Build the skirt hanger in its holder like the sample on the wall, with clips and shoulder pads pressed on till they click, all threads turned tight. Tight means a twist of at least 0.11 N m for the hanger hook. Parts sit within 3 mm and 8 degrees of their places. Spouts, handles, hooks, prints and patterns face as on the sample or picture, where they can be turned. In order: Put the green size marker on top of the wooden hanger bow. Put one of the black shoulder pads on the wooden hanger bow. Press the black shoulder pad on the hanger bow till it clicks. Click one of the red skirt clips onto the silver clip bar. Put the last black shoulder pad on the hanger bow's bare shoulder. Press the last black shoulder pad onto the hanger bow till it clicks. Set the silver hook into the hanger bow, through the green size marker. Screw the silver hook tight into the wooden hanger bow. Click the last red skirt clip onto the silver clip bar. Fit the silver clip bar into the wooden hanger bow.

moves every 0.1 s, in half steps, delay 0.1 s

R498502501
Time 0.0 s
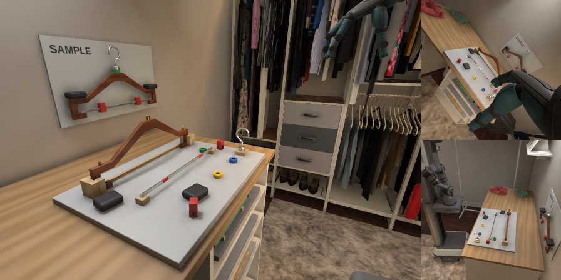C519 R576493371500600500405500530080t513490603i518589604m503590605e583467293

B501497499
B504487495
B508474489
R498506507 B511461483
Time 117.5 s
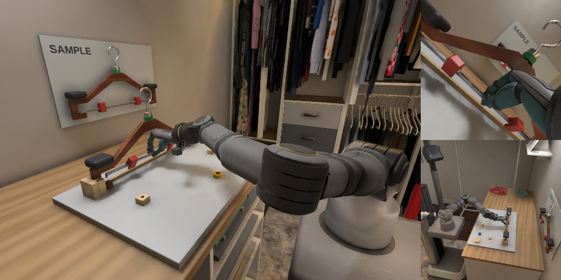C519 R453565410450583524427445541002t513531605i519544606m504546606e531539321

hold
hold
hold
hold
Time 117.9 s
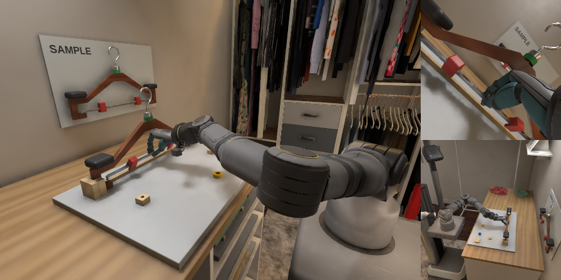C519 R453565410451583526426445539002t513531605i519544606m504546606e531540320

hold
hold
hold
hold
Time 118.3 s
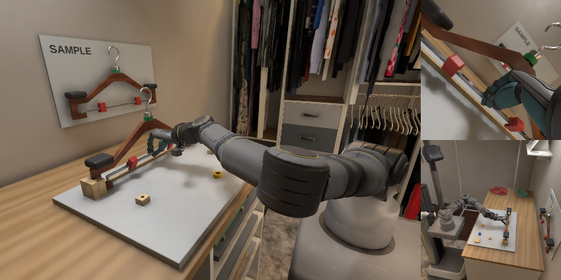C519 R453565410451583526426445539002t513531605i519544606m504546606e531540320

hold
hold
R499506502496504493500
R497510503494510487500
R497512503494510487500
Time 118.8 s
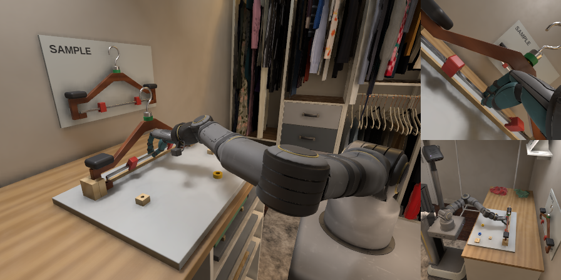C519 R453565410453585525426447541002t513531605i519544606m504546606e531539320

R499512502495506491500
R501508502496502493500
R502506501496500495500
R504506499496500495500
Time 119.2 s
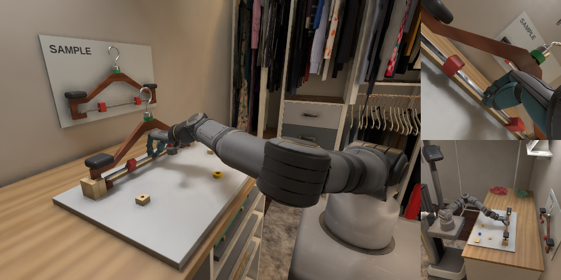C519 R453567411459588525424452545002t513531605i519544606m504546606e531536321

R504506499496500495500
R502506499496500493500
R501504502495500491500
hold
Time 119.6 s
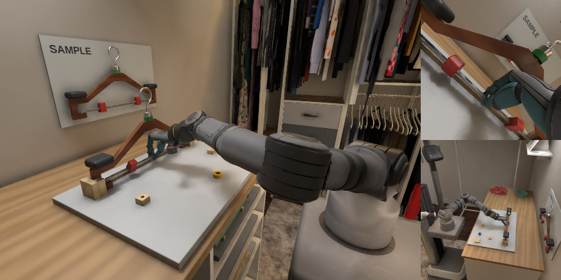C519 R453567410462590523423456546002t513531605i519544606m504546606e531535322

hold
R501502502
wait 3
R501502502
hold
hold
R497504503493500489500
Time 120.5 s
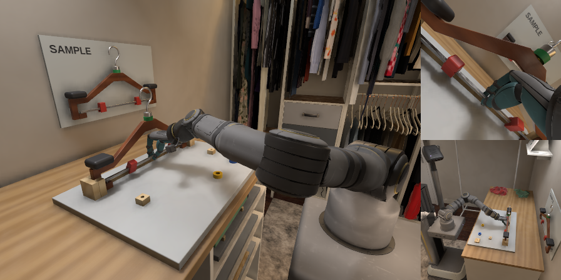C519 R453567410464591522422458546002t513531605i519544606m504546606e531534323

R493504504487498477500
R491506507483498469500t503511496
R494504508485500469500
R498506507490502478500
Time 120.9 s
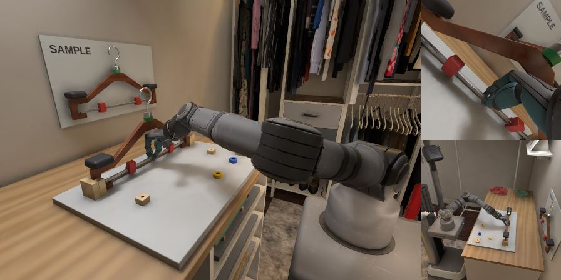C519 R452568410476596515417471548002t514531605i519544606m504546606e530530327

R499504504t502508497i499495498m500497499
R501504502497500497500t500503499i500498499m500499499
R501502502t500499500i500501500m500501500
Rt500499500i500501500
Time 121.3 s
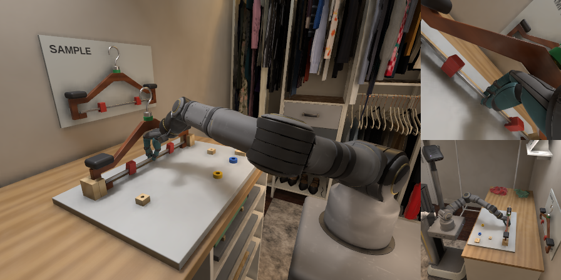C519 R452569411483598512415479549003t514530605i519545606m504546606e529530331

Rt500498500i500502500m500502500
Rt500498500i500502500m500503500
Rt500495500i500507500m500506500
Ri500507500m500506500
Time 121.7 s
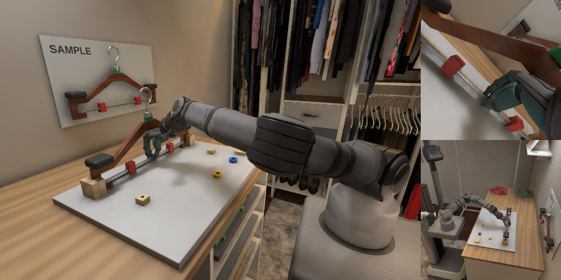C519 R452569411483598512415479549007t513528605i519547606m504548606e528530331

Rt500497500i499506500
hold
Rt499500499
hold
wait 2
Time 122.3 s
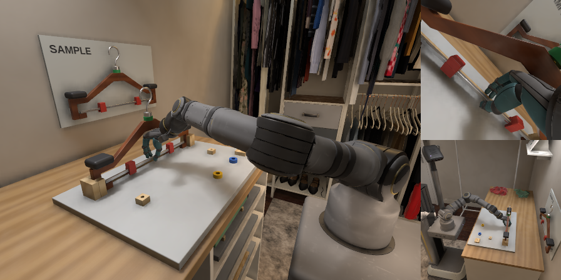C519 R452569411483598512415479549017t513524604i518554606m504554606e528530331

hold
R502502499502498508500t500498500i500502499m500502499
R504502499506496515500
R506500498511494526500
R510500497515494533500i500501500e514502467
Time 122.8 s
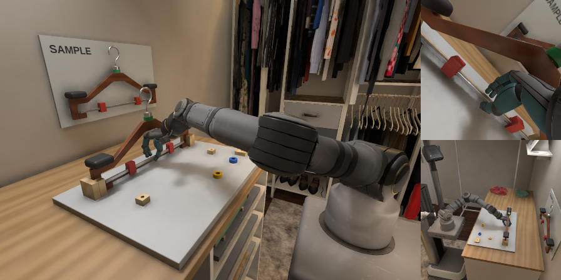C519 R452568411478597514416474547020t512523604i518555605m504555605e529529330

R513496496519494538500e514516459
R523490492519498538500
R547472481517500531500
R573454472510500520500t500497500i500503500m500504500
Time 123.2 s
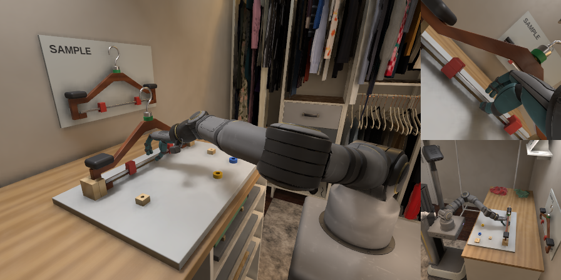C519 R454567410458588522422452541020t512523604i518556605m504556605e531531323

R594434472504500505500t500491500i500509500m500509500
R603426484496500493500t500486500i500514500m500514500
R606426494489500484500t500483500i500517500m500517500
R601430499488500480500
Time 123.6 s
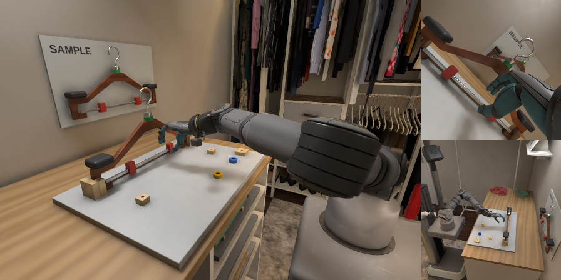C519 R469555405455586525424449540040t512514604i518566605m504566605e539528314

R585444501489500482500
R563458503492500486500
R536476504
R517490502496500495500
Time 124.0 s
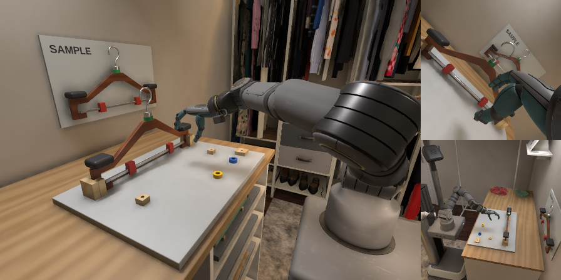C519 R483546405463591520420458542059t512504604i518575605m504576605e547518313

hold
R501502502
hold
hold
